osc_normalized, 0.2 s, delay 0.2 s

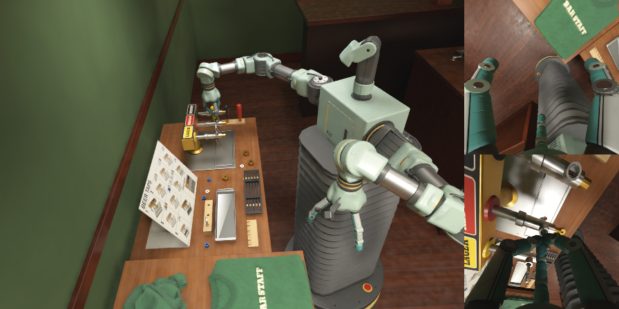R 402 -627 247, -5 4 -100, -88 46 6, 1, tips 0 -7 145, 9 3 146, -8 4 147. L 334 358 451, 0 0 -100, 84 -54 0, 142, tips 0 82 147, 71 -41 147, -71 -41 147. Base. Camera 758 808 1204, -22 -73 -65, -93 35 -8

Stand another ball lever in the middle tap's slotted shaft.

[0.000, 0.000, 0.000, 0.000, 0.000, 0.000, 0.69, 0.000, -0.006, 0.000, 0.012, 0.006, 0.000, -0.012, 0.006, 0.000, 0.000, 0.000, 0.000, 0.000, 0.000, 0.000, -1.00, 0.000, 0.000, 0.000, 0.000, 0.000, 0.000, 0.000, 0.000, 0.000, 0.000, 0.000, 0.000]
